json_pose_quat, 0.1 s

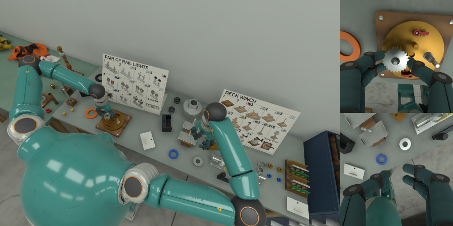R 309 -382 261, 1 0 -100, -43 -90 -1, 22, tips 0 -20 145, 12 19 146, -12 19 146. L 347 165 67, 3 4 -100, 0 -100 -4, 32, tips 0 25 146, 12 -25 147, -12 -23 146. Base. Camera -61 -318 954, 54 14 -83, 36 -93 9
{"right": {"position": [0.309, -0.382, 0.261], "rotation": [0.002, -0.975, 0.222, -0.005], "gripper": 0.022, "thumb": [0.000, -0.020, 0.145], "index": [0.012, 0.019, 0.146], "middle": [-0.012, 0.019, 0.146]}, "left": {"position": [0.347, 0.165, 0.067], "rotation": [0.019, -1.000, 0.002, -0.016], "gripper": 0.032, "thumb": [0.000, 0.025, 0.146], "index": [0.012, -0.025, 0.147], "middle": [-0.012, -0.023, 0.146]}, "base": [0.000, 0.000, 0.000]}

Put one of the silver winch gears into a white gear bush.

{"right": {"middle": [-0.012, 0.018, 0.146]}, "left": {"position": [0.347, 0.166, 0.067], "gripper": 0.017, "thumb": [0.000, 0.014, 0.143], "index": [0.012, -0.015, 0.144], "middle": [-0.012, -0.017, 0.144]}}
